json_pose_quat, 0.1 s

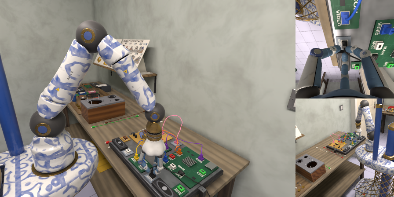R 375 -217 92, 0 -2 -100, 84 -55 2, 14, tips 0 -21 145, 11 5 147, -10 6 147. Base. Camera 17 -637 588, 57 75 -33, 80 -60 2
{"arm": {"position": [0.375, -0.217, 0.092], "rotation": [0.010, 0.879, 0.477, -0.003], "gripper": 0.014, "thumb": [0.000, -0.021, 0.145], "index": [0.011, 0.005, 0.147], "middle": [-0.010, 0.006, 0.147]}, "base": [0.000, 0.000, 0.000]}

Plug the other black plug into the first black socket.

{"arm": {"position": [0.375, -0.217, 0.091], "gripper": 0.019, "thumb": [0.000, -0.032, 0.147], "index": [0.010, 0.006, 0.146]}}
